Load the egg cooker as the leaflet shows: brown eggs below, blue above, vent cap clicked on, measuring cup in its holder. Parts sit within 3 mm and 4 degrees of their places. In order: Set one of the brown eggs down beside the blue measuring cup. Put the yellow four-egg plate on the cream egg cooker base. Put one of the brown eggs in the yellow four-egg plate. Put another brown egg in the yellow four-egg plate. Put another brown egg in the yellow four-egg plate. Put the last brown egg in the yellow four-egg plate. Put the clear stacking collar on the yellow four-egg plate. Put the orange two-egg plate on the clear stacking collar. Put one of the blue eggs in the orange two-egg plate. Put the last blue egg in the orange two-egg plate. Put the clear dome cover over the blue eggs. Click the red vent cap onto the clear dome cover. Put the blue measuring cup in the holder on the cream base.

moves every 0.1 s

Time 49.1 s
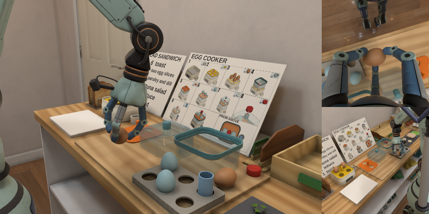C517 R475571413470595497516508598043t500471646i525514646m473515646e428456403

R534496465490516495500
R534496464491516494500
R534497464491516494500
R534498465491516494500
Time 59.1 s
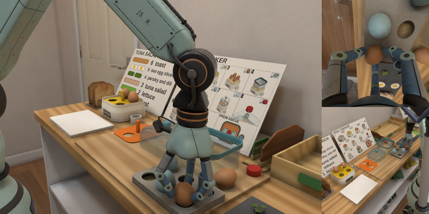C517 R514586373493600497596507526040t500468645i524513646m478512646e452468390

R502500504484501507500
R502501503486501507500
R501503501491500505500
R500505500495500502500t500503499i492497497m507498497
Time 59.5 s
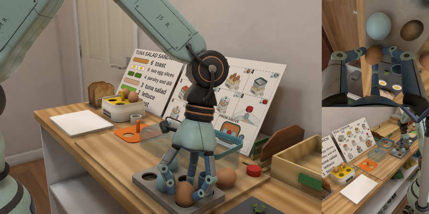C517 R514586374484596477595521523040t500468645i524513646m478512646e457471395

Rt500501499i497499499m502499499
Rt500499500i501501500m499501500
R500500501t500497500i503502500m498501500
Rt500496500i504502500m497502500
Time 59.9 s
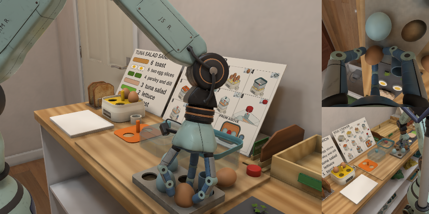C517 R514587374484596476595522522044t500467645i526514646m476513646e457472396

hold
Rt500501500i503501500m498502500
Rt500501501i503502501m496503501
Rt500500501m496503500
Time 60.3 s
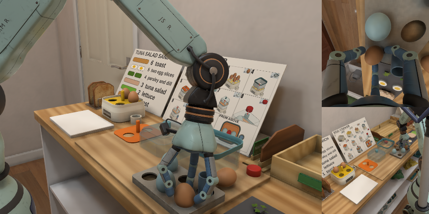C517 R514587374484596476595522522051t500465646i530516646m472516646e457472396

Ri502502500m496503500
hold
Rm499501501
Ri500501500
hold
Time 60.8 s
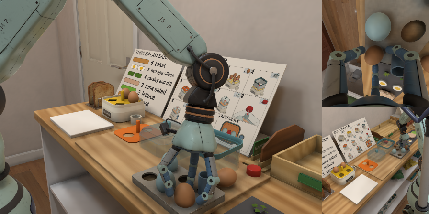C517 R514587374484596476595522522055t500465646i531518646m469518647e457472396

R500500499502500499500
R499500499504500497500
R498500498508500494500
R497499498511499491500
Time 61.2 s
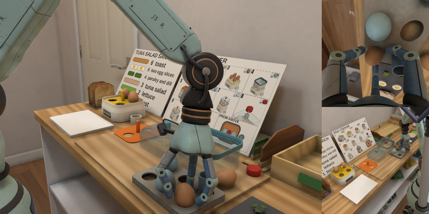C517 R514587373490598484596514524055t500465646i531518646m469518647e455470394

R497499497512499489500
R497499496513500489500
R498500496513500490500
R498500497512500490500
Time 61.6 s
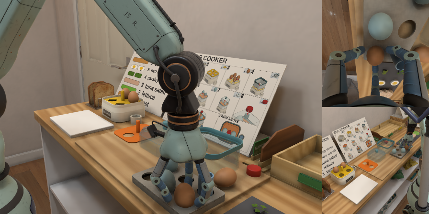C517 R513587373506600503597493525055t500465646i531518646m469518647e449466389

R498500498509500492500
R499499498505500495500
hold
R500500500
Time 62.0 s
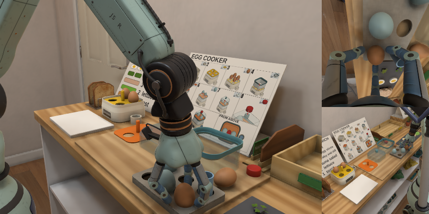C517 R513587372512599510596486524055t500465646i531518646m469518647e447464387

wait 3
R500501501
R500502502499500501500t500504500i496498500m505497499
R500502502
Rt500504501m505497500
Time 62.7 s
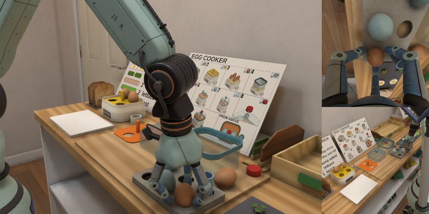C517 R513587373511599509596487525049t500468646i528517646m472516646e447464388

Rt500504500i496498500m504498500
Rt500504500i496498500m504498500
Rt500505500i496498500m500501500
Rt500502500i496497500m499500500
Rt500502499i497498499m504497499
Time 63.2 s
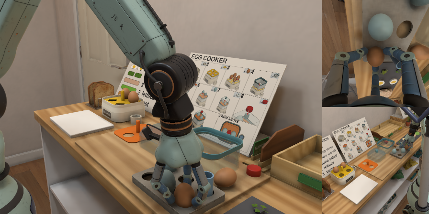C517 R513587373511599509596487525042t500472647i525515647m474515647e447464388

Rt500505498i493496497m510494497
Rt500509497i490494496m513492495
Ri490494496m512494495
hold
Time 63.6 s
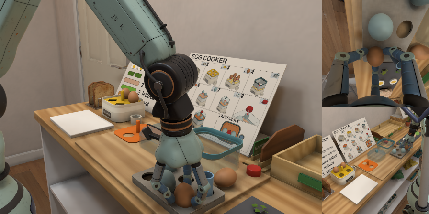C517 R513587373511599509596487525040t500473646i524514646m476514646e447464388

Rm511494496
hold
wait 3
R500492500
R500482501
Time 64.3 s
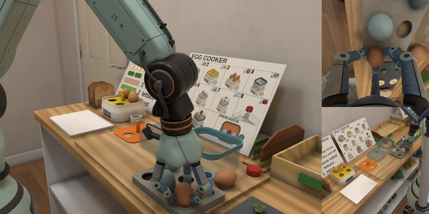C517 R513586373511599509596487525040t500473646i524514646m476514646e447464388

R498469506
R495461513
R489466528500500501500
R484476541
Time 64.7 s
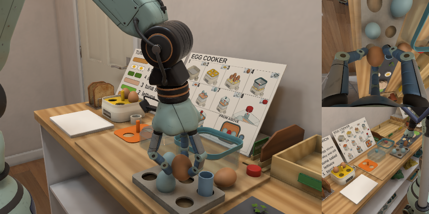C517 R510572379511599509596487525040t500473646i524514646m476514646e436458392

R482487548499500502500
R481494550
R481497551
R481497551500501501500t500508497i489496496
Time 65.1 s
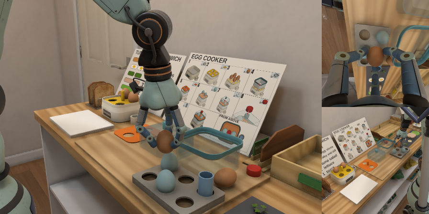C517 R502568401510599507596489525040t500473646i524514646m476514646e426455399

R481497551500501502500
R480497552
R481497551
R481497551501500501500
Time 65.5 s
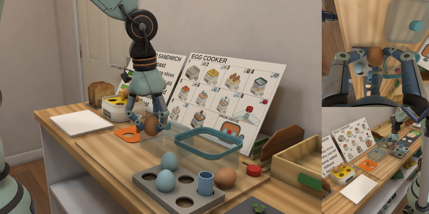C517 R494567423509599506597490524039t500473646i524515646m476514646e420453402

R480497551500500502500
R481497551500500502500
R481497551
R480498552501501502500
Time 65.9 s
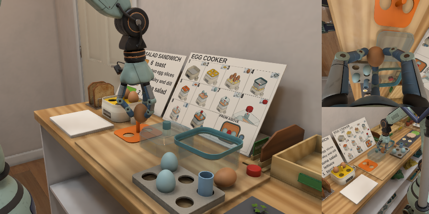C517 R485565445507600504597492524039t500473646i524515646m476514646e419453406

R481497552500501502500
R481497552
R481498551500500502500
R480498551
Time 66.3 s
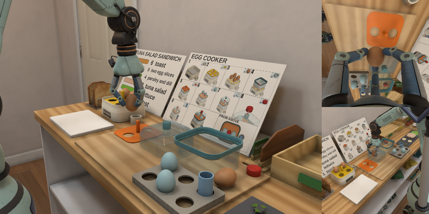C517 R476564467505600503597494523039t500473646i524515646m476514646e421456413

R480498552
R481497551500500501500
R481497550500501502500
R481498551
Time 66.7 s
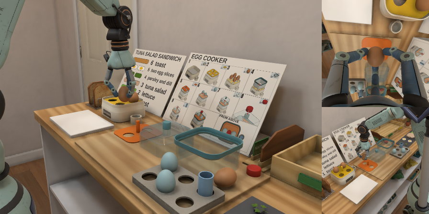C517 R468563489504600502598496522039t500473646i524515646m476514646e423460424

R481498551500500502500
R480497551
R481497550500500501500
R481498551500500501500
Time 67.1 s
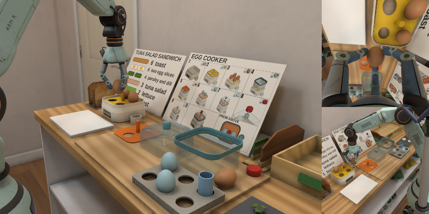C517 R459561512502600501598498522039t500473646i524515646m476514646e424467438

R481502551
R481507548500501501500
R484519539500501502500
R489530527
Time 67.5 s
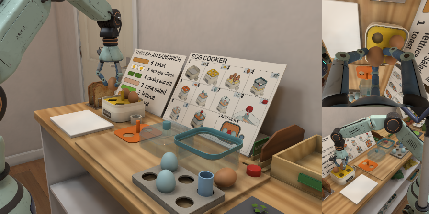C517 R451565532500600499598500521039t500473646i524515646m476514646e424479453

R495529514i490494496m512495496
R499521504
R500510499
hold
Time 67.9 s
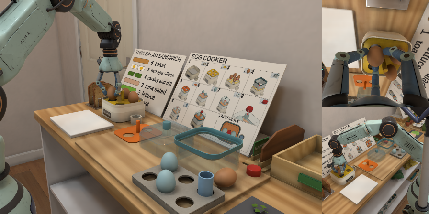C517 R450575536500600500598500521039t500473646i524514646m476514646e424483458

hold
hold
hold
R500503500498500501500
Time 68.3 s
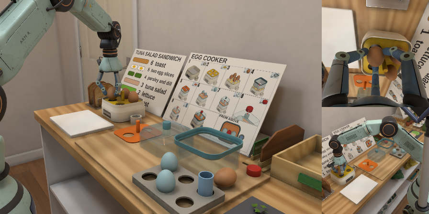C517 R450574535500600500598500521039t500473646i524514646m476514646e424483457

R500507500497500502500
R500509500497500502500
R500508500t500505498i492496497m508495497
R500504500t500502499i497499499m503498499
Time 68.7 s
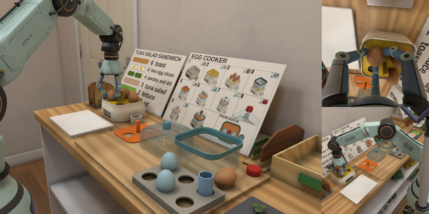C517 R450578535498600497598503521040t500473646i524514646m476514646e425486460

Rt500499500i501501500m499501500
Rt500497500i503502500m497502500
Rt500496500i503502500m497502500
hold
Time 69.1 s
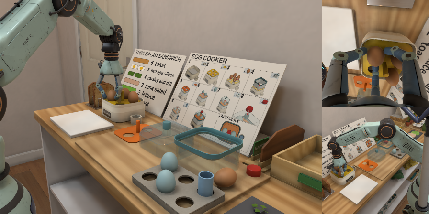C517 R450578535498600497598503521047t500469646i527516646m473516647e425486460

Rt500498500
Rt500499500m499500500
hold
Rt500499500
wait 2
R500493500
R500483500
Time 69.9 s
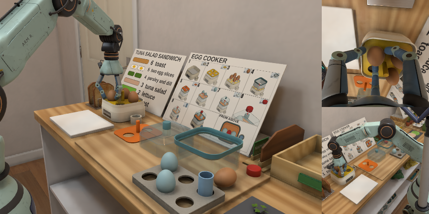C517 R450577535498600496598503521050t500467646i528517646m472516647e425486460

R501469498
R503461494501498500500t500494500i506503500m494503500
R510470483502494500500
R518484471502490500500
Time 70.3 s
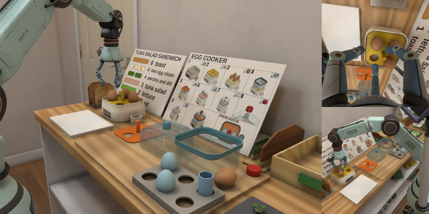C517 R452563532498600498597502525058t500463646i532519647m468518647e425479454

R525493461503487499500
R528498455504486499500
R528500453504485499500
R528501453503484499500
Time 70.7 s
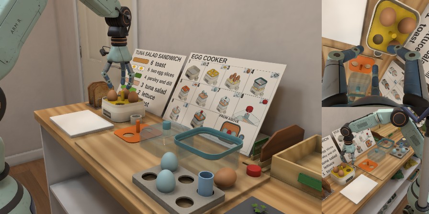C517 R463562514499600504589499545062t500461646i534520646m466519647e427469439

R529502453503484498500
R528502454503485498500
R528502453503485498500
R528502454503485498500
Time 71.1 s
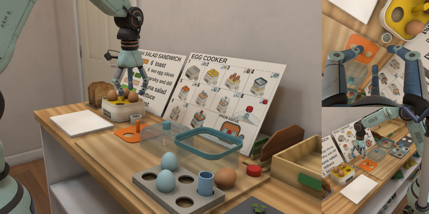C517 R476563493499600510576494564062t500461646i534520646m466519647e428462426

R528502454503485497500
R528502454503485497500
R528502453503485497500
R529502453503485496500
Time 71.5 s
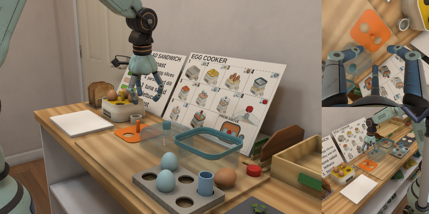C517 R488564472500599515559488580062t500461646i534520646m466519647e429459416

R528502454503485496500
R527503454503485496500
R529503454503484496500
R529503453503484496500
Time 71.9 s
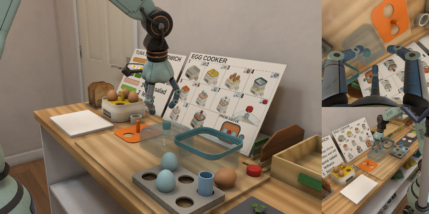C517 R500564453501598522539480590062t500461646i534520646m466519647e432458410

R528503453503485495500
R528502453502485495500
R528502454502485495500
R529503453503485495500
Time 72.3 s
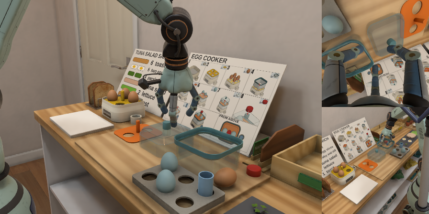C517 R513565432502596527515473595062t500461646i534520646m466519647e438460404

R528503453503485495500
R527503453503485494500
R528503453503486494500
R528503454502486494500
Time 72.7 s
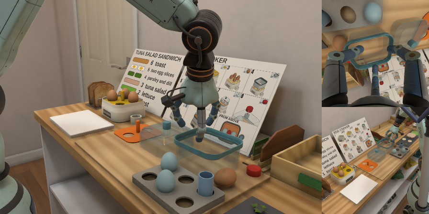C517 R525566412502594533492467594062t500461646i534520646m466519647e448465397

R528503453502485493500
R526506456503486493500
R520518467503486494500
R512528480503487494500
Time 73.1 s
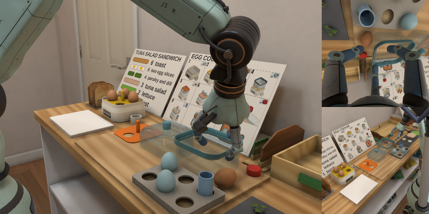C517 R536570394503592538468465588062t500461646i534520646m466519647e459473387

R506527491502490495500
R502520497501494496500
R500510500
R499503500
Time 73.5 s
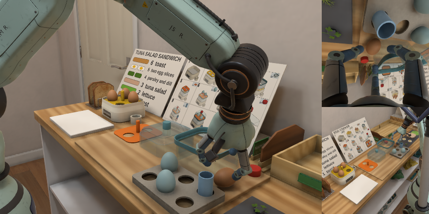C517 R538579391504591541457464583062t500461646i534520646m466519647e463478385

hold
hold
hold
R500502501501501498500
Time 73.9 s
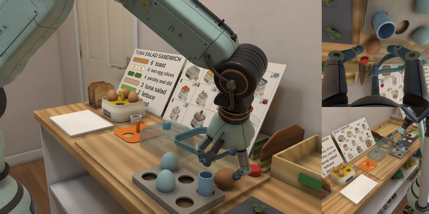C517 R538579391504591541457464583062t500461646i534520646m466519647e463477385

R499505501502502496500
R498508500504503494500
R498511500505504492500
R500515503503503494500
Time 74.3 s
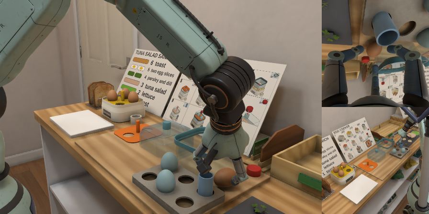C517 R537583392515588546458464583062t500461646i534520646m466519647e462476384

R502518507502502497500
R503518509
R503513507
R501507504500500499500
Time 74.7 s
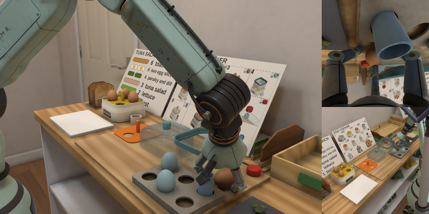C517 R539590395517587547458463583062t500461646i534520646m466519647e465479384

hold
hold
Rt500504500i496498500m505498500
hold
Rt500504500i496498500m505498500
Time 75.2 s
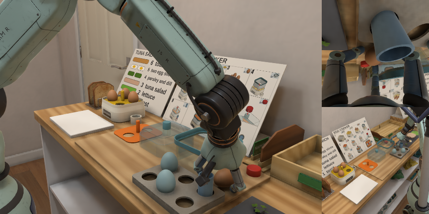C517 R539590395517587547458464583056t500464646i532518646m469518647e465479384

Rt500504500i496497500m505497500
Rt500504500i496497500m504497500
Rt500504500i496498500m505497500
Rt500504500i496498500m500499500
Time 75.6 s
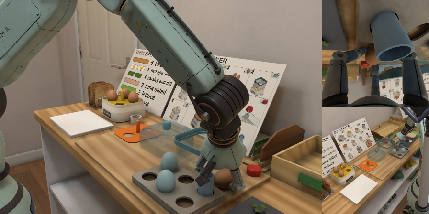C517 R539590395517587547458464583048t500468646i528516647m473516647e465479384

Rt500501500i497498499m504498499
Rt500505498i492495497m509494496
Rt500509497i487492495m515491494
Rt500511496i487492495m515492494
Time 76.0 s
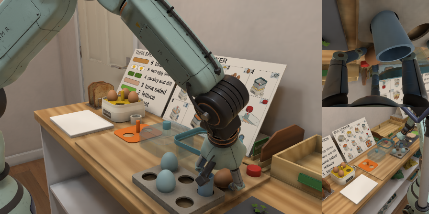C517 R539590395517587547458464583045t500469646i526515646m474515646e465479384

hold
Ri487493495m513492495
hold
hold
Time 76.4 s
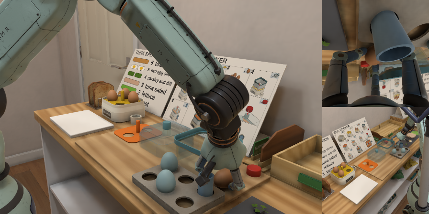C517 R539590395517587547458464583044t500469646i526515646m474515646e465479384

R499493498
R498483495
R496470490
R495459487
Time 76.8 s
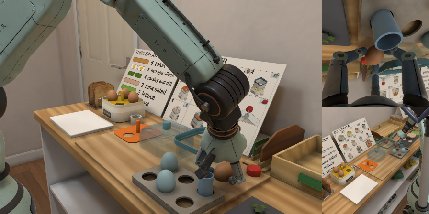C517 R538583393518587547458464583044t500469646i526515646m474515646e461475384

R494456486500501501500
R493460487500502502500
R490474492500505505500
R487488497500509508500
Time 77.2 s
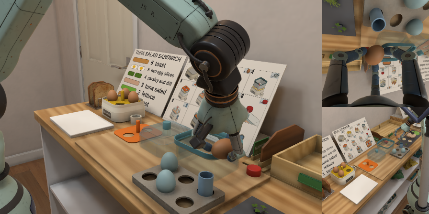C517 R534567388517587546463463585044t500469646i526515646m474515646e453469384

R486497498500512511500
R486500497500514512500
R486502494499515512500
R486503491498515512500
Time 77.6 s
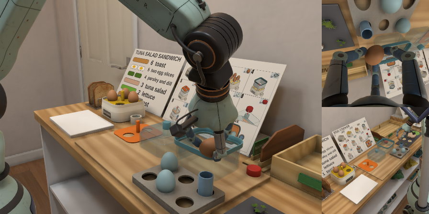C517 R528566386511590542488459590044t500469646i526515646m474515646e450466385

R487503489498515512500
R488502489498515512500
R487502489498515512500
R487503489498515511500
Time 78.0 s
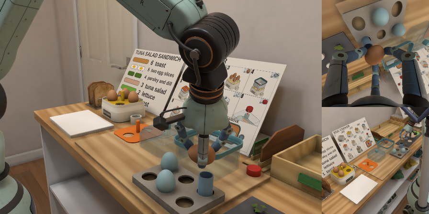C517 R522568381504593538517462591044t500469646i526515646m474515646e449466384

R487503489497516511500
R487503489497516511500
R488503489497516511500
R489505490496515510500
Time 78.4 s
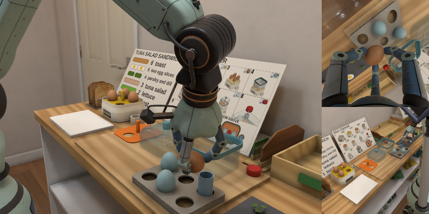C517 R516569376497594534544471585044t500469646i526515646m474515646e449466383

R492509493495515510500
R496512497496516510500
R499515499496516510500
R500517499495516510500
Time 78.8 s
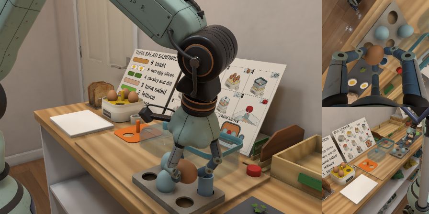C517 R513574374490595529567485573044t500469646i526515646m474515646e452468383

R500517500495516509500
R500516501495514508500
R501512501496510506500
R500508500497507504500
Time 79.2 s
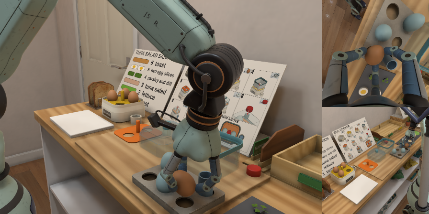C517 R513581374484596525581499558044t500469646i526515646m474515646e456471383

R500503500
Ri488492495
R500500500500500500500
hold
hold
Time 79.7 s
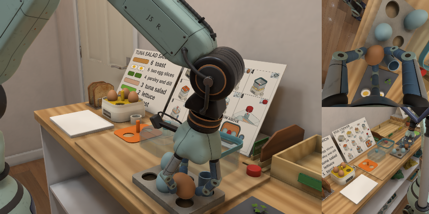C517 R513582374483596524583501556044t500469646i526515646m474515646e457472383

R499504501
R499508502
R500509501501500499500
R501508500
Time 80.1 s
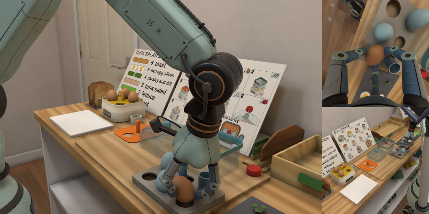C517 R513585374484596524583500556044t500469646i526515646m474515646e458473383

R500507500
R500506500t500508498i491494497m509493497
R500504500t500503499i497498499m503498499
Rt500499500i501501500m499501500
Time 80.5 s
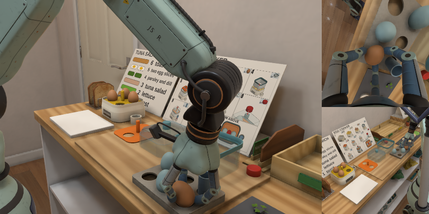C517 R513587374484596525583499556045t500469646i526515646m474515646e459474382

Rt500497500i503502500m498502500
Rt500496500i503502500m497502500
hold
Rt500499500
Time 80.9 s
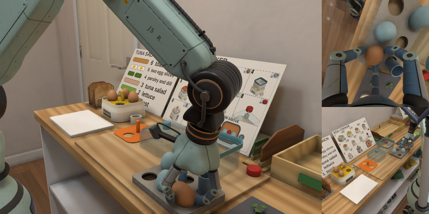C517 R513587374484596525583499556052t500465646i529517646m471517646e459474382

hold
Rt500501500
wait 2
R501493498
R502486497m498501500
